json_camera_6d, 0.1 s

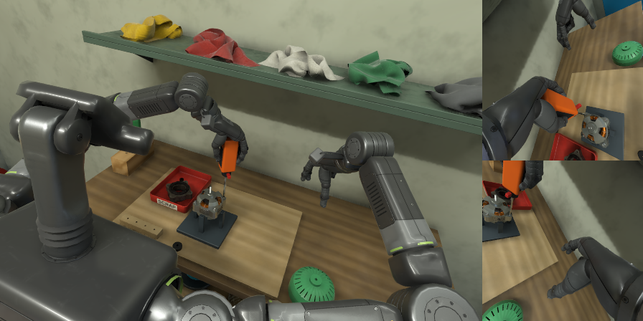R 198 77 744, -11 82 56, -23 -57 79, 91, tips 15 -6 124, 23 100 126, 6 100 125, -10 41 66, -22 39 60. L -37 -3 781, -13 81 58, -95 8 -31, 36, tips 4 -23 123, 22 -74 125, 4 -74 126, -12 -73 122, -28 -72 109. Base. Camera 711, 11 -82 -56
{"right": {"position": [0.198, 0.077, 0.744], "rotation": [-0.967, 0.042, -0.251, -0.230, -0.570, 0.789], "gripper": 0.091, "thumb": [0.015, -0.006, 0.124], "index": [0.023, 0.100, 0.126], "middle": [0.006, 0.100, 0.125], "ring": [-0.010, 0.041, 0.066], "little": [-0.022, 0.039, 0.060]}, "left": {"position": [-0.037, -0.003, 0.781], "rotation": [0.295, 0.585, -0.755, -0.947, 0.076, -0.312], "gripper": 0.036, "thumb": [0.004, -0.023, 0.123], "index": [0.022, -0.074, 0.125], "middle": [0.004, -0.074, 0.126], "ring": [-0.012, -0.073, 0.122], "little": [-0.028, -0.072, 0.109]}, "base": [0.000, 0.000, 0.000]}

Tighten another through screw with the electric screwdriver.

{"right": {"position": [0.198, 0.076, 0.745], "rotation": [-0.967, 0.043, -0.250, -0.230, -0.570, 0.789], "gripper": 0.091, "thumb": [0.015, -0.006, 0.124], "index": [0.023, 0.099, 0.126], "middle": [0.006, 0.100, 0.125], "ring": [-0.010, 0.041, 0.066], "little": [-0.021, 0.039, 0.060]}, "left": {"position": [-0.035, -0.017, 0.766], "rotation": [0.271, 0.586, -0.764, -0.954, 0.059, -0.293], "gripper": 0.021, "thumb": [0.009, -0.061, 0.109], "index": [0.022, -0.058, 0.122], "middle": [0.005, -0.059, 0.121], "ring": [-0.012, -0.063, 0.119], "little": [-0.028, -0.071, 0.109]}, "base": [0.000, 0.000, 0.001]}
